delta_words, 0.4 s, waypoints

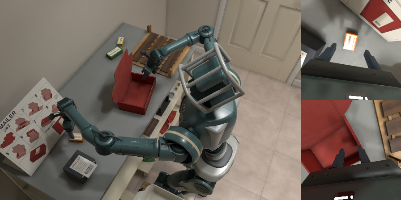R -30 1252 1162, -29 94 18, 55 1 84, 40. L -408 1273 792, 0 100 -2, 6 2 100, 86. Base. Camera 1365, 0 79 61, 100 0 0

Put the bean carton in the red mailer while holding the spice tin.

R right 0 tipaway 0 L left 1 down 15 tipleft 1 B500500500
